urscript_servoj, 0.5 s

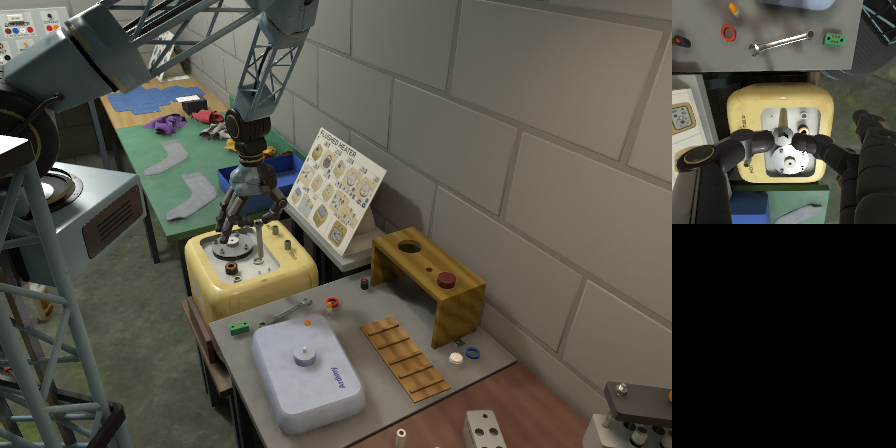R joints 48 60 39 119 -82 36 -75, 583 -192 203, 0 0 -100, -62 79 0, 20, tips 0 -24 158, 30 98 175, 0 19 160, -30 95 176. Torso joints 820. Camera -456 -644 878, 83 19 -52, 23 -97 0
servoj([0.8360, 1.0511, 0.6823, 2.0770, -1.4277, 0.6237, -1.3082])
rq_move(222)
set_thumb([0.000, -0.024, 0.158])
set_index([0.030, 0.098, 0.175])
set_middle([0.000, 0.019, 0.160])
set_ring([-0.030, 0.095, 0.176])
set_torso([0.820])

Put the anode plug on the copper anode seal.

servoj([0.6484, 1.1521, 0.6831, 2.0131, -1.4994, 0.6541, -1.1586])
rq_move(246)
set_thumb([0.000, -0.018, 0.155])
set_middle([0.000, 0.010, 0.156])
